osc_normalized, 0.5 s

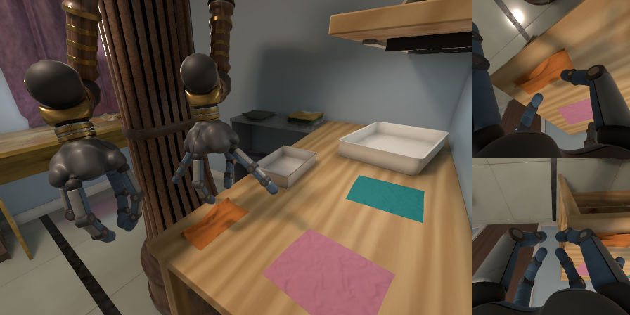R 403 -449 886, 30 0 -95, 67 72 21, 33, tips 0 -26 179, 26 0 179, 0 26 178, -26 0 179. L 467 -217 883, 14 -2 -99, -24 97 -5, 59, tips 0 39 178, 146 0 158, 0 -40 179, -145 0 158. Base. Camera 825 -540 1178, -62 68 -40, 75 66 -4

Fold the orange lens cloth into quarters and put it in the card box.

[0.022, -0.072, 0.008, -0.001, 0.078, 0.001, 0.66, 0.000, 0.000, 0.000, 0.000, 0.000, 0.000, 0.000, 0.000, 0.000, 0.000, 0.000, 0.000, 0.047, -0.090, -0.058, 0.029, 0.091, -0.169, 0.39, 0.000, 0.000, 0.000, 0.000, 0.000, 0.000, 0.000, 0.000, 0.000, 0.000, 0.000, 0.000, 0.000, 0.000, 0.000]
